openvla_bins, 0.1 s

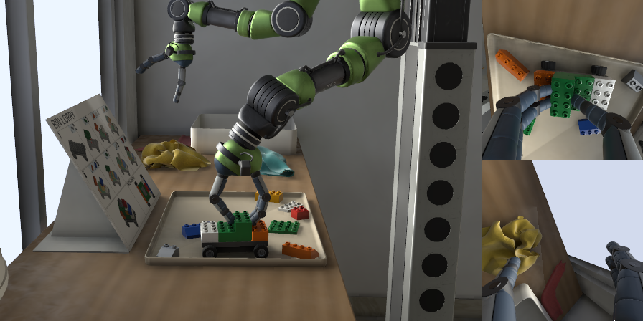R -254 -238 1986, -59 78 23, -77 -62 14, 126, tips 0 -75 146, 12 74 147, -12 74 147. L 0 109 1248, 5 97 22, -99 7 -8, 25, tips 0 20 143, 12 -22 146, -12 -22 146. Base. Camera 453, 1 -98 -22

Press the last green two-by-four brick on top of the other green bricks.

128 128 128 128 128 128 255 128 128 128 128 128 128 128 128 128 128 128 128 128 128 128 29 128 140 132 128 118 132 128 118 132 128 128 128
